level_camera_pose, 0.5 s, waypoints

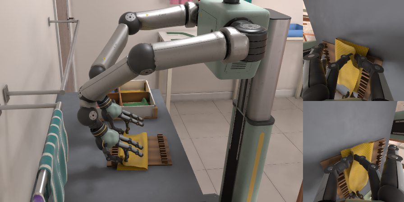R -99 760 1236, 53 85 -1, 85 -53 4, 0, tips 0 -9 145, 23 89 140, 0 5 148, -23 89 140. L -91 763 1033, 53 85 5, -85 53 -4, 0, tips 0 10 146, 23 -78 145, 0 -7 149, -23 -79 145. Base. Camera 800, 1 44 90, 100 -3 0
R475690559553585499585447504000t500500500i500500500m500500500r500500500 L477691508553585505415553496000t500500500i500500500m500500500r500500500 B500500500

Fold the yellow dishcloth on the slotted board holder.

Rt500511495i500501499m500483491 L478691508553585505415553496000t500489495m500519491
